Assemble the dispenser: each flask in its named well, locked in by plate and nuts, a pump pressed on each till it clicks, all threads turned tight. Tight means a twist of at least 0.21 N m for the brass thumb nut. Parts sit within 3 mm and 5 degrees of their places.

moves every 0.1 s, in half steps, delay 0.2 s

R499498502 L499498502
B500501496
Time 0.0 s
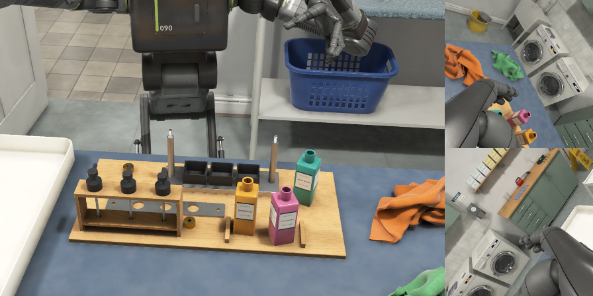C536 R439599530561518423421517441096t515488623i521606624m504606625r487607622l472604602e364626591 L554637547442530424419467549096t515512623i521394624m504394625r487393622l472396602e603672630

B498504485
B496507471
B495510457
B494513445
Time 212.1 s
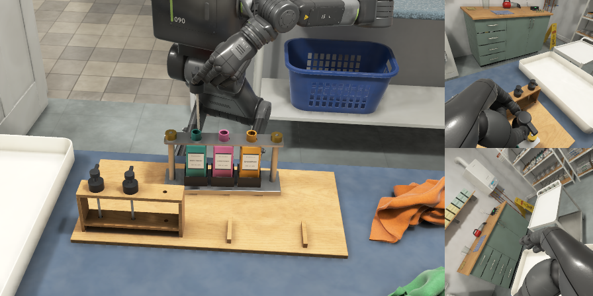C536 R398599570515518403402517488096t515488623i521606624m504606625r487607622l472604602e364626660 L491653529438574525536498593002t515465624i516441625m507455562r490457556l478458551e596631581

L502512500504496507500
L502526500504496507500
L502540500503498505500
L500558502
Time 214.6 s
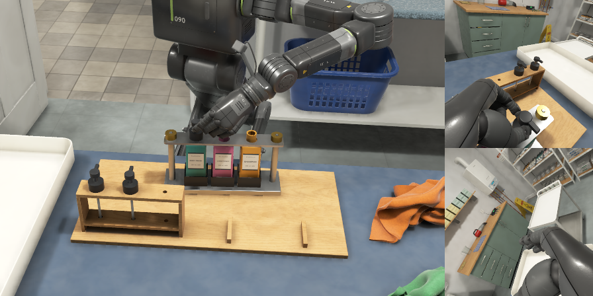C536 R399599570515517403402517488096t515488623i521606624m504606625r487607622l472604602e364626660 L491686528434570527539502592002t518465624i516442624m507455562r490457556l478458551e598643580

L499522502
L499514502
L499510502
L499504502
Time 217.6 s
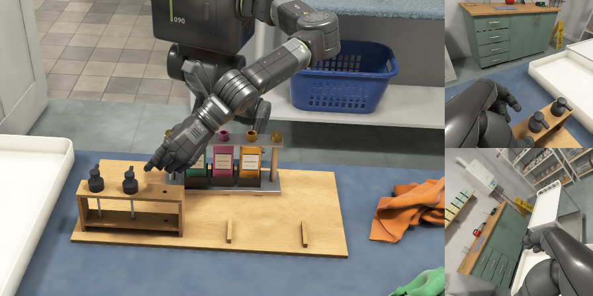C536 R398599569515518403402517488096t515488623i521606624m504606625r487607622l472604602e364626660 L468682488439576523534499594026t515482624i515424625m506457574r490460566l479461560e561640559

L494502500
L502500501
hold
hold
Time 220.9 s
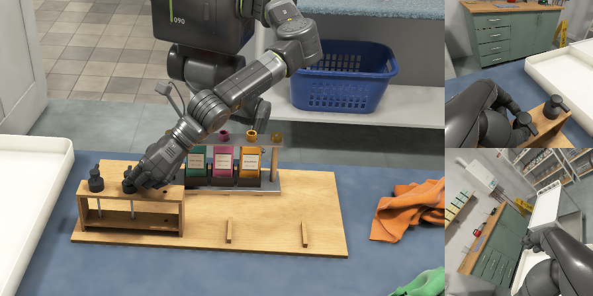C536 R398599570515518403402517488096t515488623i521606624m504606625r487607622l472604602e364626660 L457694489438576520532500595003t515467624i516442625m506456565r490459558l479460552e550644556

L501418504m500499498r500499499l500499499
L500406502e496454507
L501406504
L501414504r500498499l500499500
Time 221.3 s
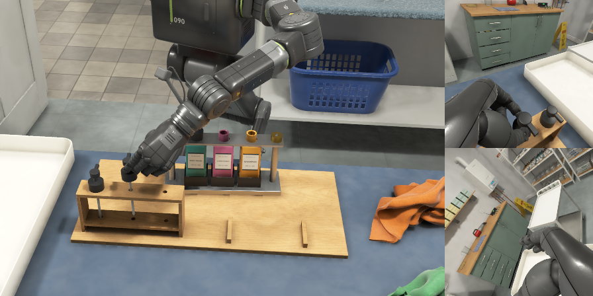C536 R398599570515518403402517488096t515488623i521606624m504606625r487607622l472604602e364626660 L457683488438576520531501595003t515467624i516442625m506455564r490459557l479459552e550639557

L506430507t501489497
L521440517t501490497
L541448531
L564454550502502501500e577468528
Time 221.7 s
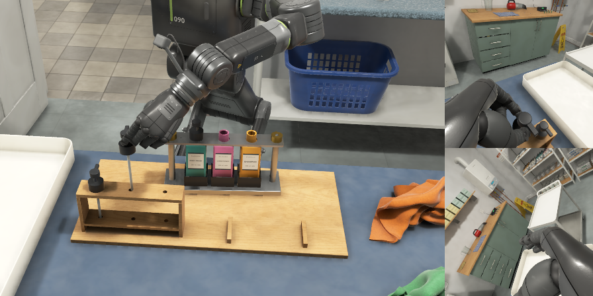C536 R398599570515518403402517488096t515488623i521606624m504606625r487607622l472604602e364626660 L457666489438576520531501595003t515467624i516442625m507455563r490457556l478458551e550631558

L579460563t502490497e594472537
L588466571502504501500t502489497e601484543
L588470573t502487496i502512496e603494549
L588480571502504500500t502484495i502514495e597506550
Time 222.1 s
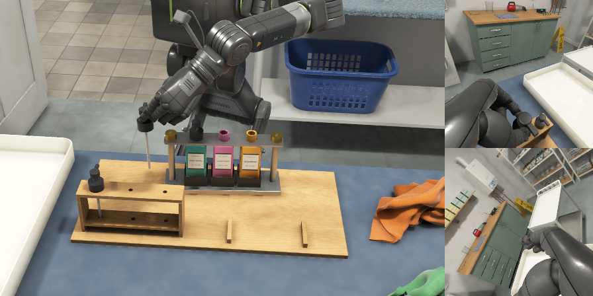C536 R398599570515518403402517488096t515488623i521606624m504606625r487607622l472604602e364626660 L470656499438575521532500595004t515467624i516442625m507455563r490457556l478458551e570624566

L588480571502504501500t502482494i502516494e594516553
L590486572t503480493i503518493e590526556
L588492573502504500500t503478492i504519492e587536561
L583498570502504500500e576542557
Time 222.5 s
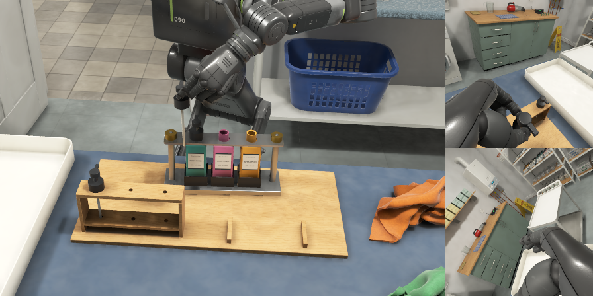C536 R398599570515518403402517488096t515488623i521606624m504606625r487607622l472604602e364626660 L488652513437574523534500594003t515467624i516442625m507455563r490457556l478458551e590627577

L575504562i503520492e565546554
L554508542
L531516525502502500500
L511512512t506481493i498520491
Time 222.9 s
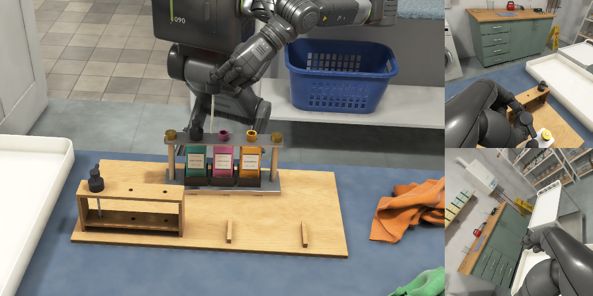C536 R399599570515518403402517488096t515488623i521606624m504606625r487607622l472604602e364626660 L505652526437574524535499594001t514465624i522443625m506455563r490457556l478458551e603635588

Lt506487496i496515494
Lt507493498i493509496
hold
Lt506494499i497508497
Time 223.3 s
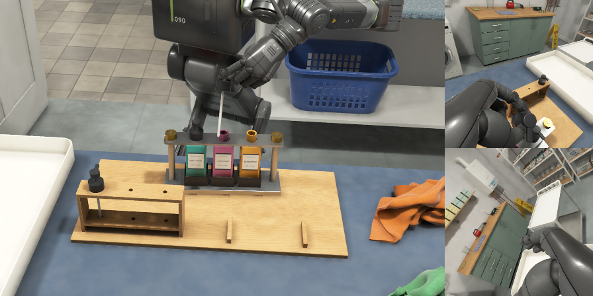C536 R399599570515518403402517488096t515488623i521606624m504606625r487607622l472604602e364626660 L508654528438574525536498593000t513461623i527445625m506455563r490457556l478458551e605637589

L500498502502502501500t504492498i500507498
L500500500507506502500t502490497
L500500498514512505500t501489497i501508498
L499502496518516508500i501510497
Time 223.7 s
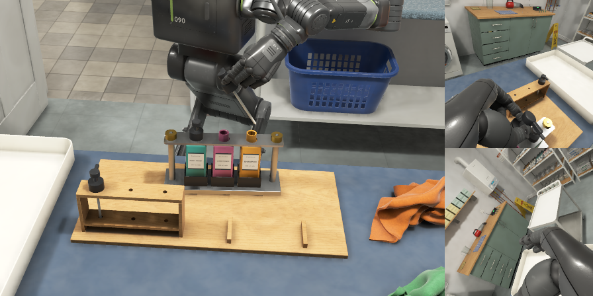C536 R399599570515518403402517488096t515488623i521606624m504606625r487607622l472604602e364626660 L508654528438574526536498593000t518465624i516444625m506455562r490457556l478458551e605637589

L499504496525520510500i502511496
L499504496528522512500t501488496i502512496
L499504496528522512500i502512496
L499504496526522512500t501487496i502512496
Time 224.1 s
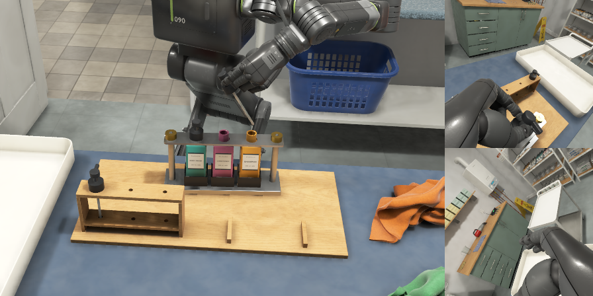C536 R399599570515518403402517488096t515488623i521606624m504606625r487607622l472604602e364626660 L508654528438565544548487587000t518464624i516444625m506455562r490457556l478458551e601636584

L497502497523520511500i502513495
L498500499516514506500t501486495
L498500500509508504500i502514495
Lt501485495
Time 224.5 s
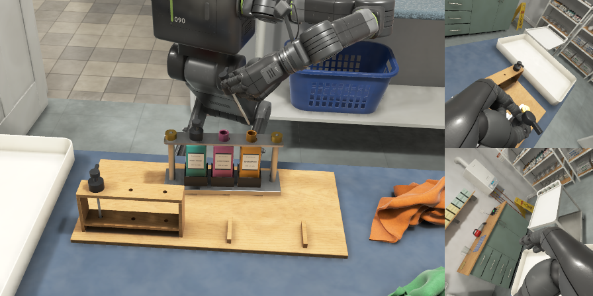C536 R399599570515518403402517488096t515488623i521606624m504606625r487607622l472604602e364626660 L508655528441552562560477577000t517464624i516444626m506455562r490457556l478458551e596636580

Li502515495
Li503515494
Lt502485494i503516493
Lt502484494i503516493
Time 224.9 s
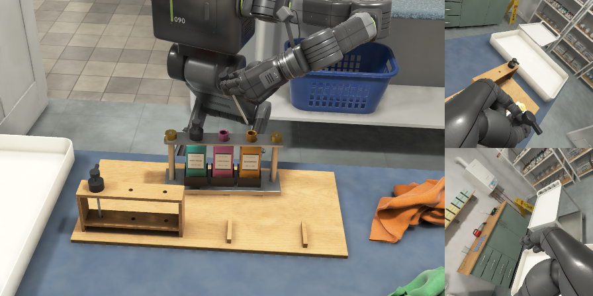C536 R399599570515518403402517488096t515488623i521606624m504606625r487607622l472604602e364626660 L508655528442548566563475573000t517463624i516444626m506455562r490457556l478458551e595636578

L500498502499500504500t502483493
L500498502499500511500i503516493
L502500501499502519500t501482493i503517493e512530505
L502500501497502528500
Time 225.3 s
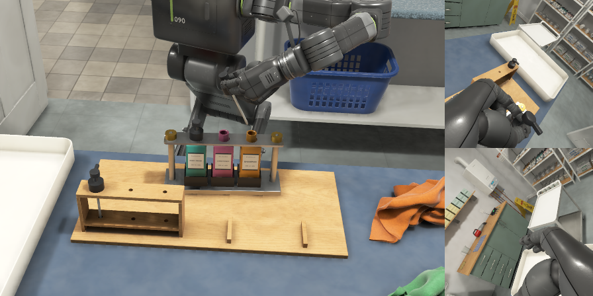C536 R399599570515518403402517488096t515488623i521606624m504606625r487607622l472604602e364626660 L508655528442548566563476574000t517464624i516445625m506455563r490457556l478458551e595637578

L500502500496502532500i503518492e513544503
L500500500494504534500
Re500500500 L500500500496504532500t501481493i503519492e506546500
L500498502495502530500i502520491
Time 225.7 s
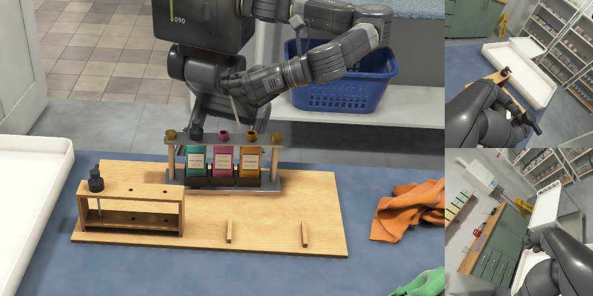C536 R399599570515518403402517488096t515488623i521606624m504606625r487607622l472604602e364626660 L508655528435538566567489573000t517463624i517444625m506455563r490457556l478458551e597643579

L500502502498500523500t502480492
L500500502498500517500
L499498502498500509500
L499496502499502504500
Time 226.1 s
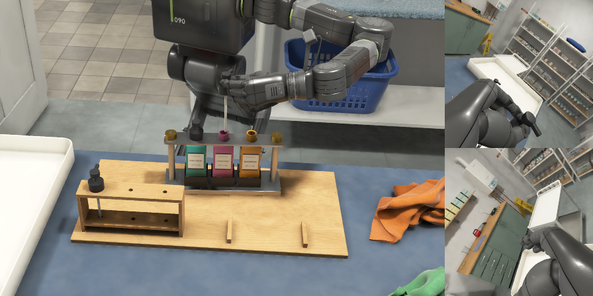C536 R399599569515518403402517488096t515488623i521606624m504606625r487607622l472604602e364626660 L508655527430526566569505572000t516463624i516445625m506455562r490457556l478458551e598652579

hold
L499498502
hold
hold
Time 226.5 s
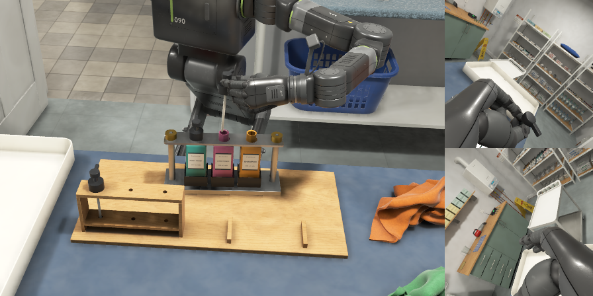C536 R399599570515518403402517488096t515488623i521606624m504606625r487607622l472604602e364626660 L508655527429524566569509571000t516463624i516445625m506455562r490457556l478458551e598655579

L499500504503498495500e500506500
L497502505506496492500e503506503
L497508505508498492500
L499516502505498495500
L499528502e500516502
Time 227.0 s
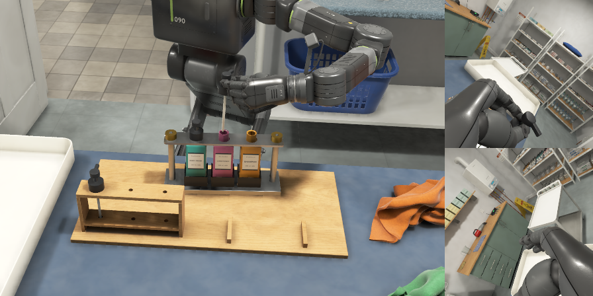C536 R399599570515518403402517488096t515488623i521606624m504606625r487607622l472604602e364626660 L508656528429524566569504573000t516463624i516445625m506455562r490457556l478458551e598656579

L499538502e498528500
L499552502e496534499
L499566502e496536501
L499574502e494542501
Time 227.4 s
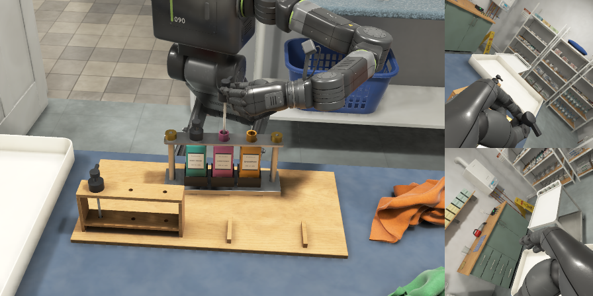C536 R399599570515518403402517488096t515488623i521606624m504606625r487607622l472604602e364626660 L508662528429524566568502573000t516463624i516445625m506455562r490457556l478458551e598661580

L500574502e492546502
L500562502e492540502
L499542502e492532500
L499520502500500498500
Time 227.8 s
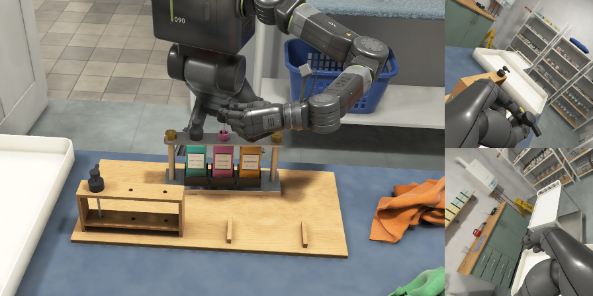C536 R399599570515518403402517488096t515488623i521606624m504606625r487607622l472604602e364626660 L508676528429524566568502573000t516463624i516445625m506455562r490457556l478458551e597667580

hold
hold
hold
L499502502502500500500
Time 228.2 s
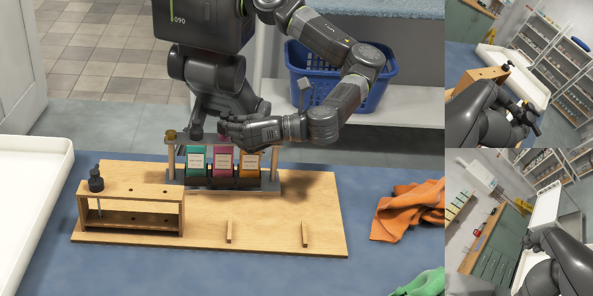C536 R399599570515518403402517488096t515488623i521606624m504606625r487607622l472604602e364626660 L508682528429525566568502573000t516463624i516445625m506455562r490457556l478458551e597671581

L498508500
L498514500502500501500e494518500
L499514502e495522503
L499516502e494518501
L499512502e496512501
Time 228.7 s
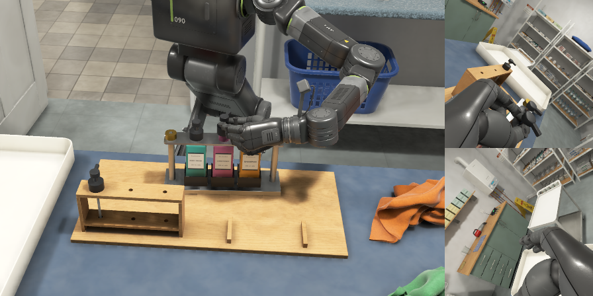C536 R399599570515518403402517488096t515488623i521606624m504606625r487607622l472604602e364626660 L508683527429524566568501573000t516463624i516445625m506455562r490457556l478458551e596673581

Le499508502
hold
hold
hold
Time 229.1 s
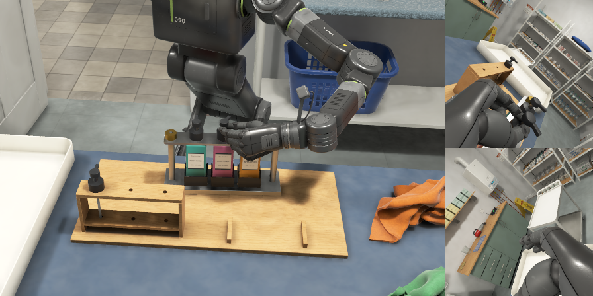C536 R399599570515518403402517488096t515488623i521606624m504606625r487607622l472604602e364626660 L508687527429523566568501573000t516463624i516445625m506455562r490457556l478458551e595676581

Lt502485495i503515494
L500496502t501495498i501505498e499508502
Lt500501500i499500500e496510501
L499494502t500501500i499499500
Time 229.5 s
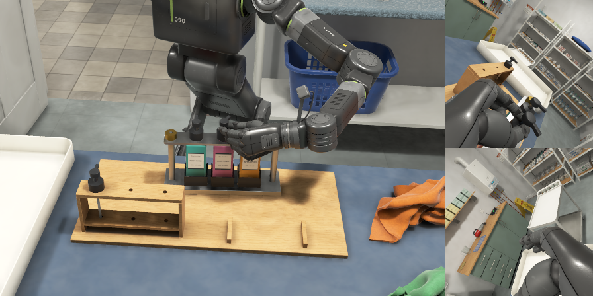C536 R399599570515518403402517488096t515488623i521606624m504606625r487607622l472604602e364626660 L508686527429523566568501573000t516463624i517444625m506455563r490457556l478458551e595676581

Lt500502500i500498500e496508499
L500494500t500502500i500498500
L510494491t500505500i499494500m500500502r500501501l500501501e494512500
L524490480t500512500i499488500r500501502l500500503e490508492
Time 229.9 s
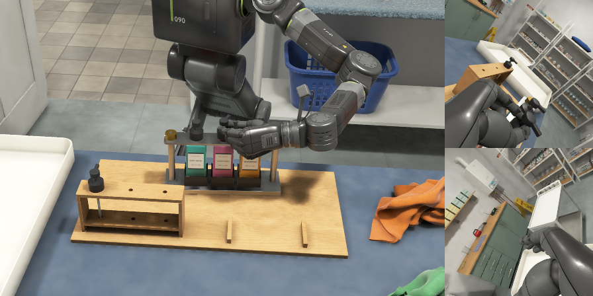C536 R399599570515518403402517488096t515488623i521606624m504606625r487607622l472604602e364626660 L508686527429523566568501573002t516466624i516442626m506455563r490457556l478458551e595677582

L535490469t499517500i499484500m500501507r500502506l500501504
L541486465t499512500m500501504r500501504l501502506
L533486473497502497500t500505500m500501508r500501507
L519486485494502493500r500501505l500501502
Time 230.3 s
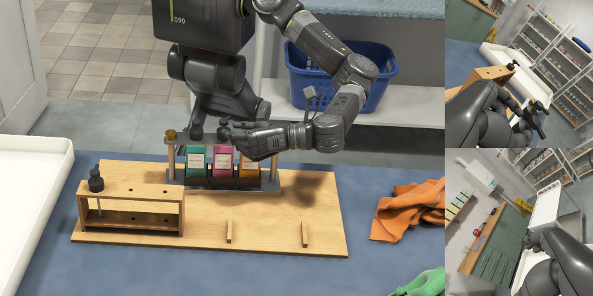C536 R399599570515518403402517488096t515488623i521606624m504606625r487607622l472604602e364626660 L512685523429523566568501573018t516476624i515431626m507456565r490458558l478458554e593679580

L503484497489500488500m500500505r500501503l500500502
L497480505483500482500r500500502
L492478508478500477500
L492478510475500473500
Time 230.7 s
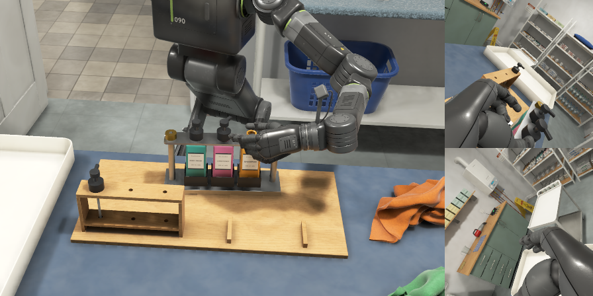C536 R399599569515518403402517488096t515488623i521606624m504606625r487607622l472604602e364626660 L517682519430529566569501573026t515482624i515425626m507457573r490460565l478460558e591677578

L490476511474502471500l501501501
L488476511474502469500
L486478512474500471500
L489480513472500472500
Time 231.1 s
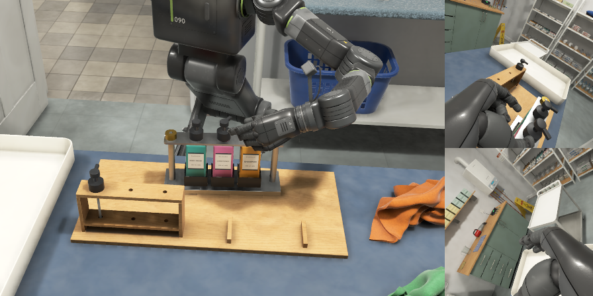C536 R399599570515518403402517488096t515488623i521606624m504606625r487607622l472604602e364626660 L515679520440554558570500572026t515481624i515425626m507457574r490459566l479461560e594670578

L489480513475502473500
L489482513477502475500
L488486511483500480500
L490490511486500487500
